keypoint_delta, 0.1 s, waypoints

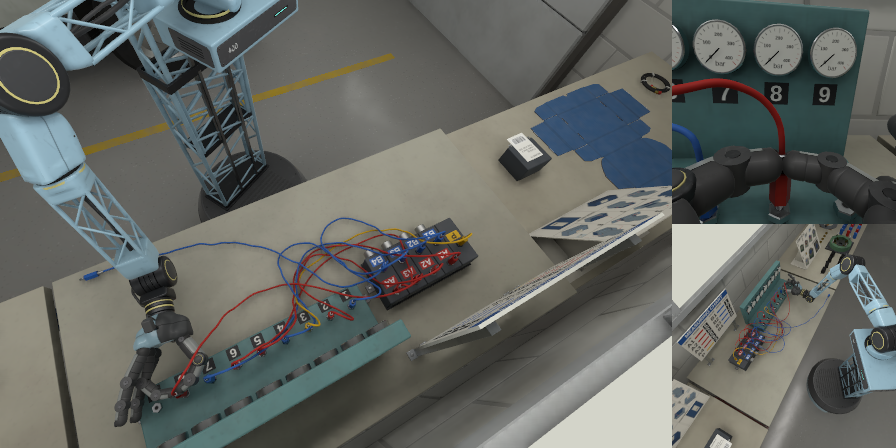R -292 800 -17, 38 2 -93, -93 0 -38, 0, tips 0 -13 158, 30 94 177, 0 9 160, -30 95 176. Base. Camera 907, 6 89 44, 100 -6 0

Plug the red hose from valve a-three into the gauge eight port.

R501512501500499500500498500t500521485i500499500m500466470r500500500 B500500500
